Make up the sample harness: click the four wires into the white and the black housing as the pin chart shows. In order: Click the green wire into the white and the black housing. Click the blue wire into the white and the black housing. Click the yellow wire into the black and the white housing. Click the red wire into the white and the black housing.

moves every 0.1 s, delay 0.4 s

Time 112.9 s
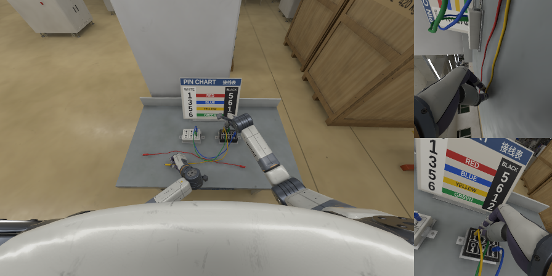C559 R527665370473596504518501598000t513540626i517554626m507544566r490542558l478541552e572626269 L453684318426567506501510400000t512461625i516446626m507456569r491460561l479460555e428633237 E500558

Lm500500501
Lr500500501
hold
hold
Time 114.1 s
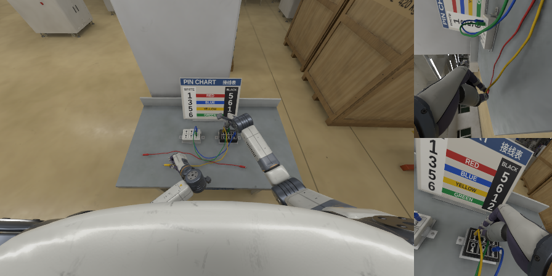C559 R527665370473596504518500598000t513541626i517554626m507544566r490542558l478541552e572626269 L457667311426567506501510400000t512462625i516446626m507456568r490459560l478460555e427633233 E500558

L512462500501499480500t503492498i501509497e511502499
L512466506500499479500l501500500
L510471513500499479500
L509477519500499479500m500500501r500500501
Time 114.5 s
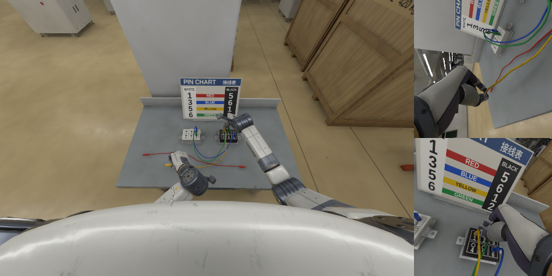C559 R527665370473596504518500598000t513540626i517554626m507544566r490542558l478541552e572626269 L463651306439579506503511401000t513462625i517446626m507456568r490459560l478460555e429633229 E500558

L507482526501499479500
L506488531501499479500e508501517
L503494536501499479500e494499524
L502499540501500479500e480497530
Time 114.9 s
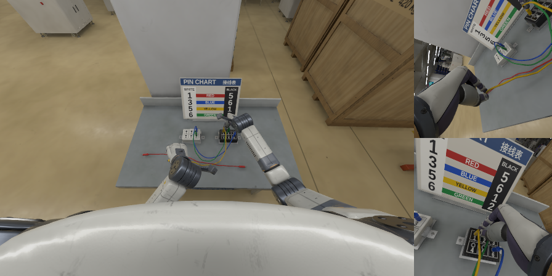C559 R527665370473596504518500598000t513540626i517554626m507544566r490542558l478541552e572626269 L467640308460592506507510401000t513463625i516447626m507456567r490458560l479460554e434634229 E500558

L500502543501500479500e471495532
L500505544501499478500e477495526
L500507543501499478500e488496517
L501509541501499478500e491496513
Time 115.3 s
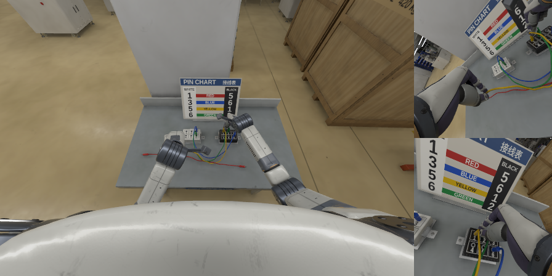C559 R527665370473596504518500598000t513540626i517554626m507544566r490542558l478541552e572626269 L471635320490599507511508401000t513463625i516448626m507456568r490458560l479460555e437634236 E500558

L501511540501499479500t503490497i502509497m500500499r500500499e487495512
L500514538501499479500t503489497i502510497m500500498l500500499e487496510
L500519535501499479500r500500498e493498505
L500522530501499479500
